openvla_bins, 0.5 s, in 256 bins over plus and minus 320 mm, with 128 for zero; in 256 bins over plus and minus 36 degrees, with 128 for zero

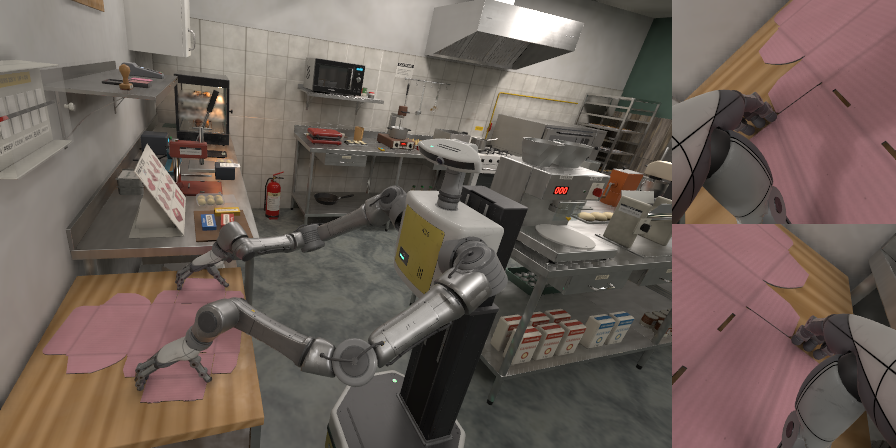R -476 229 1271, -9 91 41, -98 -1 -19, 104, tips 7 -26 126, 24 130 123, 6 133 122, -11 130 121. L -408 399 910, -9 91 41, 98 1 19, 104, tips 7 24 127, 24 -129 123, 6 -132 122, -11 -130 121. Base. Camera 785, 13 -91 -40

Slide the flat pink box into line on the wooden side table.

142 132 123 129 118 123 255 128 128 128 128 127 129 128 127 129 128 126 129 149 132 125 129 120 124 255 128 125 129 128 130 129 128 129 128 128 130 129 128 128 128
